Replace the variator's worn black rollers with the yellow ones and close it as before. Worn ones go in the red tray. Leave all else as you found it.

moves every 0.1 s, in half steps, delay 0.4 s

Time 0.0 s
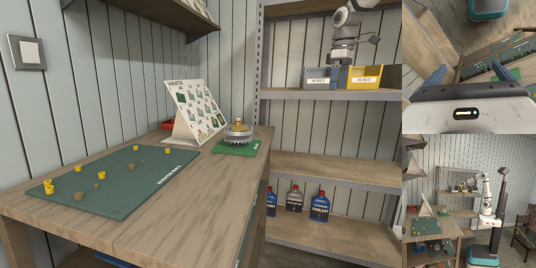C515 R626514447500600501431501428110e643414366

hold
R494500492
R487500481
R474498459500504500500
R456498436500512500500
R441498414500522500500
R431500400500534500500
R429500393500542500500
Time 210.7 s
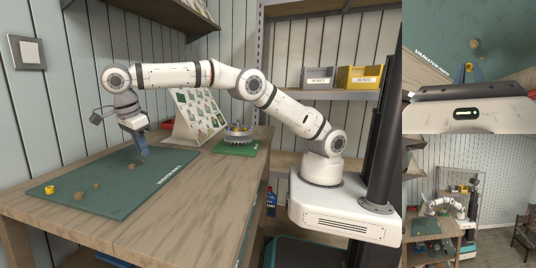C515 R459556405520594527431494572017e536508416

R511526504501500498500
R504520501
hold
R498504499
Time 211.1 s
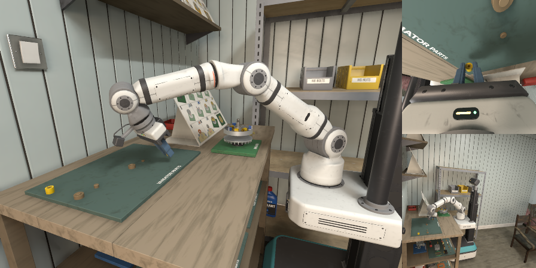C515 R474560412539583541428499570017e539503416

hold
hold
R498504499500500500507
hold
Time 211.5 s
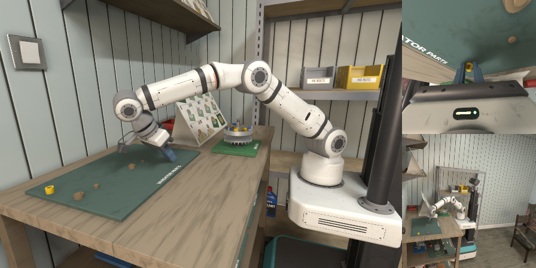C515 R476565413540582541428500570017e540502417

hold
hold
hold
hold
hold
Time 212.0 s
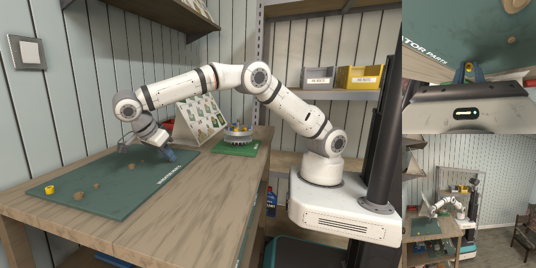C515 R476565413540582541428500570024e539502417

hold
hold
hold
hold
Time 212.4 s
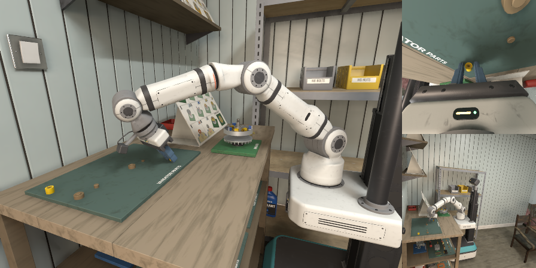C515 R476565413540582541428500570024e539503417

hold
hold
hold
hold
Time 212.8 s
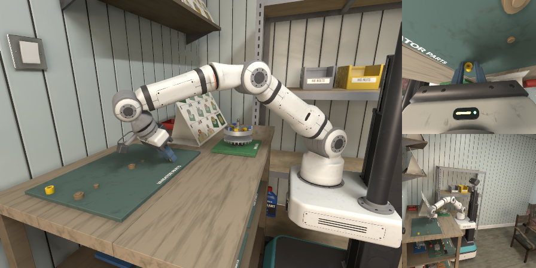C515 R476565413540582541428500570024e539503417

R501492498
R501482498496498499500
R500478500484482497500
R500482500472462497500
R502486501461446495500
R503486499455436495500
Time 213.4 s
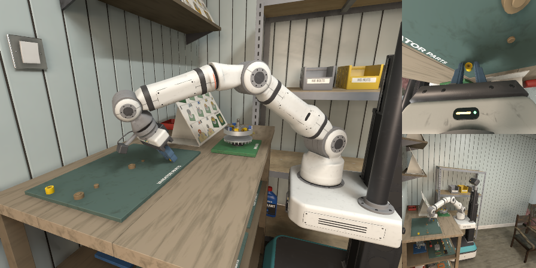C515 R476565413540582541428500570024e539502417

R501488498454430497500
R503488499458426500500
R505492498461424503500
R506496496464424507500
